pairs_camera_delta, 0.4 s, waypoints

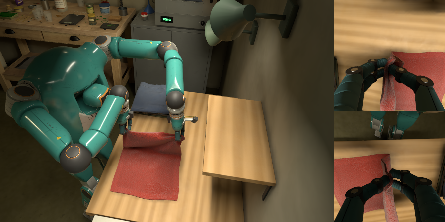R -188 88 1134, -1 66 75, 16 -74 65, 0, tips 0 -7 142, 12 9 145, -12 10 145. L 58 116 1115, 11 68 73, -14 73 -66, 1, tips 0 6 141, 12 -11 145, -12 -12 145. Base. Camera 1783, 3 -75 -66

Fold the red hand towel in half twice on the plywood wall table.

R: position x=+3 y=-8 z=+9 rotation rx=+0.0 ry=+0.4 rz=+0.3 thumb thumb_x=+0 thumb_y=+19 thumb_z=-11 index index_x=+0 index_y=-18 index_z=-9 middle middle_x=+0 middle_y=-19 middle_z=-9 | L: position x=+1 y=-5 z=+8 rotation rx=+0.7 ry=+0.6 rz=+0.2 grip=-1 thumb thumb_x=+0 thumb_y=-18 thumb_z=-11 index index_x=+0 index_y=+19 index_z=-9 middle middle_x=+0 middle_y=+20 middle_z=-10 | base forward=+3 left=-12 turn_left=+0.4
